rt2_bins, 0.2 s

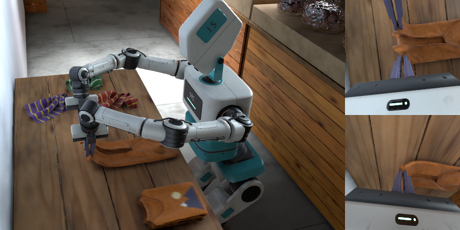R 594 -51 881, 0 34 -94, -100 0 0, 6. L 594 68 882, 1 -34 -94, -100 0 0, 9. Base. Camera 729 1347 1864, -29 -79 -53, -95 31 6

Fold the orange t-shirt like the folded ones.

0 119 128 142 128 128 128 246 119 128 142 128 128 128 238 128 128 128
